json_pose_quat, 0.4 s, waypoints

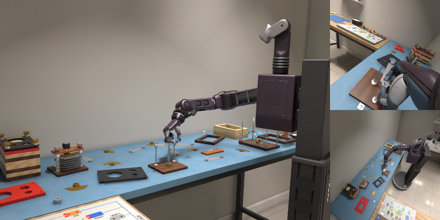R 441 195 100, -30 14 -94, 25 96 6, 5, tips 15 25 90, 15 50 92, 5 37 59, -8 34 52, -17 32 48. Base. Camera -372 1250 455, 63 -76 -15, -77 -64 1
{"arm": {"position": [0.441, 0.195, 0.100], "rotation": [0.160, -0.122, -0.978, -0.053], "gripper": 0.005, "thumb": [0.015, 0.025, 0.090], "index": [0.015, 0.050, 0.092], "middle": [0.005, 0.037, 0.059], "ring": [-0.008, 0.034, 0.052], "little": [-0.017, 0.032, 0.048]}, "base": [0.000, 0.000, 0.000]}

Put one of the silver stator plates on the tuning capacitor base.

{"arm": {"position": [0.440, 0.194, 0.069], "gripper": 0.000, "thumb": [0.015, 0.031, 0.088], "index": [0.016, 0.043, 0.089]}}
